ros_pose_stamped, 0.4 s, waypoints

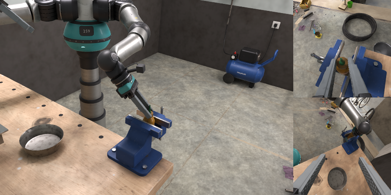R 404 -179 399, 20 74 -64, 92 7 38, 80. L 587 216 154, 21 60 -78, 94 -34 -1, 26. Camera 1312 51 647, -84 18 -50, 18 98 6
right_pose: {position: {x: 0.4044, y: -0.1790, z: 0.3991}, orientation: {x: -0.557, y: -0.714, z: -0.391, w: 0.165}}
right_gripper: {position: 0.0800}
left_pose: {position: {x: 0.5867, y: 0.2164, z: 0.1536}, orientation: {x: -0.771, y: -0.542, z: -0.272, w: 0.196}}
left_gripper: {position: 0.0263}

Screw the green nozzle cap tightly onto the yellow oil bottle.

right_pose: {position: {x: 0.4046, y: -0.1789, z: 0.3990}, orientation: {x: -0.557, y: -0.714, z: -0.391, w: 0.165}}
left_pose: {position: {x: 0.5864, y: 0.2171, z: 0.1535}, orientation: {x: -0.812, y: -0.477, z: -0.290, w: 0.170}}
left_gripper: {position: 0.0000}
